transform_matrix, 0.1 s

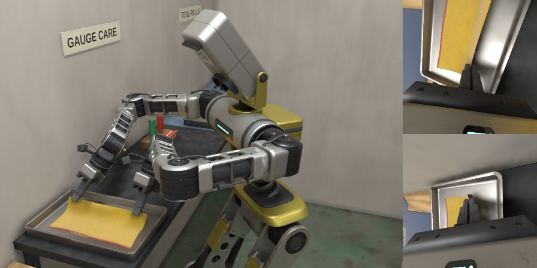R 551 -141 902, 63 2 -78, -47 -79 -40, 2. L 391 4 901, 42 16 -89, -61 -68 -41, 2. Base. Camera 594 951 1553, -36 -85 -39, -92 39 1
right matrix: 0.621 -0.473 0.625 0.551 -0.619 -0.785 0.020 -0.141 0.482 -0.399 -0.780 0.902; gripper: 0.002
left matrix: 0.669 -0.611 0.422 0.391 -0.718 -0.679 0.156 0.004 0.191 -0.407 -0.893 0.901; gripper: 0.002
base: 0.000 0.000 0.000

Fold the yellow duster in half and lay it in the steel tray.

right matrix: 0.620 -0.473 0.626 0.551 -0.619 -0.786 0.019 -0.141 0.483 -0.399 -0.780 0.903; gripper: 0.018
left matrix: 0.670 -0.612 0.421 0.391 -0.718 -0.678 0.156 0.005 0.190 -0.407 -0.893 0.901; gripper: 0.018
